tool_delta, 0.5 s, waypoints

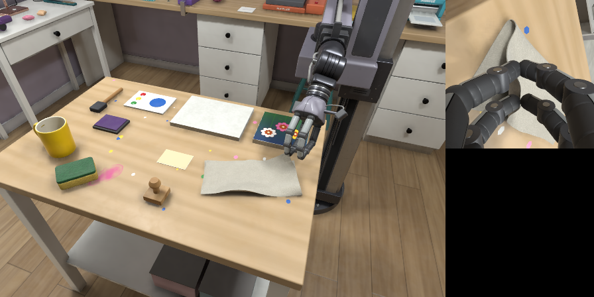R 199 510 573, -36 67 -65, -56 -71 -43, 0, tips 18 -5 147, 18 6 148, -18 8 149, -18 -7 149. Camera 1340, 1 66 75, 100 -1 0

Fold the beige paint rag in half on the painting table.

R505543496481505496501t500514493i500479489m500477488r500523488
